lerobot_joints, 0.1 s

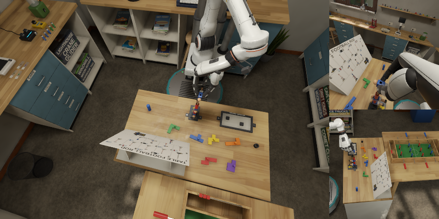R joints -23 -6 103 -76 103 96, 550 19 298, 39 -4 -92, -6 -100 3, 4, tips 23 47 177, 23 81 179, 9 64 89, -14 61 79, -31 59 72. Torso joints 386. Base. Camera 947 -27 958, -38 -15 -91, -23 97 -6
{"j1.pos": -23.4, "j2.pos": -6.5, "j3.pos": 102.7, "j4.pos": -76.3, "j5.pos": 103.1, "j6.pos": 96.2, "grip.pos": 3, "thumb_x.pos": 22.6, "thumb_y.pos": 47.1, "thumb_z.pos": 176.6, "index_x.pos": 22.6, "index_y.pos": 80.7, "index_z.pos": 178.5, "middle_x.pos": 9.2, "middle_y.pos": 64.2, "middle_z.pos": 89.3, "ring_x.pos": -14.3, "ring_y.pos": 61.1, "ring_z.pos": 79.3, "little_x.pos": -31.3, "little_y.pos": 59.4, "little_z.pos": 71.9, "t1.pos": 386.1, "forward.pos": 0.0, "left.pos": 0.0, "turn_left.pos": 0.0}

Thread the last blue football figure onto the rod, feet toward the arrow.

{"j1.pos": -23.3, "j2.pos": -6.7, "j3.pos": 103.3, "j4.pos": -75.9, "j5.pos": 102.0, "j6.pos": 96.4, "grip.pos": 0, "thumb_x.pos": 24.9, "thumb_y.pos": 62.6, "thumb_z.pos": 172.4, "index_x.pos": 24.6, "index_y.pos": 66.2, "index_z.pos": 173.5, "middle_x.pos": 9.1, "middle_y.pos": 64.1, "middle_z.pos": 89.1, "ring_x.pos": -14.5, "ring_y.pos": 61.4, "ring_z.pos": 78.9, "little_x.pos": -30.7, "little_y.pos": 59.3, "little_z.pos": 71.9, "t1.pos": 386.0, "forward.pos": 0.0, "left.pos": 0.0, "turn_left.pos": 0.0}
